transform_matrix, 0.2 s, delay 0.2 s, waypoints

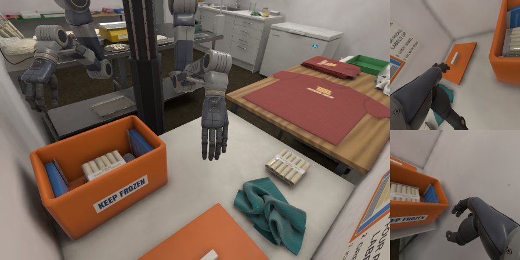R 438 -204 253, 30 0 -96, 96 -1 30, 46, tips 15 17 124, 24 77 125, 6 77 125, -10 40 66, -22 39 59. L 519 299 191, -1 0 -100, -100 6 1, 96, tips 15 36 106, 22 -130 106, 4 -130 108, -12 -131 104, -30 -123 85. Base. Camera 977 235 597, -78 5 -62, 2 100 5
right matrix: 0.007 0.955 0.296 0.438 1.000 -0.007 -0.001 -0.204 0.001 0.296 -0.955 0.253; gripper: 0.046; thumb: 0.015 0.017 0.124; index: 0.024 0.077 0.125; middle: 0.006 0.077 0.125; ring: -0.010 0.040 0.066; little: -0.022 0.039 0.059
left matrix: -0.056 -0.998 -0.010 0.519 -0.998 0.056 -0.004 0.299 0.004 0.010 -1.000 0.191; gripper: 0.096; thumb: 0.015 0.036 0.106; index: 0.022 -0.130 0.106; middle: 0.004 -0.130 0.108; ring: -0.012 -0.131 0.104; little: -0.030 -0.123 0.085
base: 0.000 0.000 0.000

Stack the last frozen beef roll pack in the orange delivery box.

right matrix: 0.007 0.955 0.296 0.438 1.000 -0.007 -0.001 -0.204 0.001 0.296 -0.955 0.252; thumb: 0.015 0.016 0.125; middle: 0.007 0.078 0.125; little: -0.021 0.040 0.058
left matrix: 0.286 -0.958 -0.016 0.502 -0.958 -0.286 -0.007 0.439 0.002 0.017 -1.000 0.141; index: 0.021 -0.130 0.106; little: -0.030 -0.125 0.084
